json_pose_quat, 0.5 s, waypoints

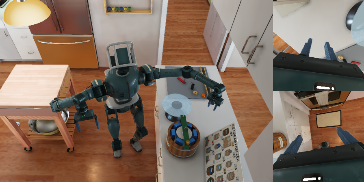R 390 -380 372, 42 0 -91, -32 -94 -15, 110. L 504 547 227, -1 0 -100, -95 -31 0, 40. Base. Camera 1189 -411 1507, -62 28 -73, 42 91 0
{"right": {"position": [0.390, -0.380, 0.372], "rotation": [0.038, -0.961, 0.174, -0.212], "gripper": 0.110}, "left": {"position": [0.504, 0.547, 0.227], "rotation": [0.001, 0.809, -0.588, -0.002], "gripper": 0.040}, "base": [0.000, 0.000, 0.000]}

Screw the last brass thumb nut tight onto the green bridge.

{"right": {"rotation": [0.039, -0.961, 0.174, -0.213]}, "left": {"position": [0.504, 0.546, 0.227], "rotation": [0.001, 0.809, -0.588, -0.003]}, "base": [0.012, 0.002, 0.313]}
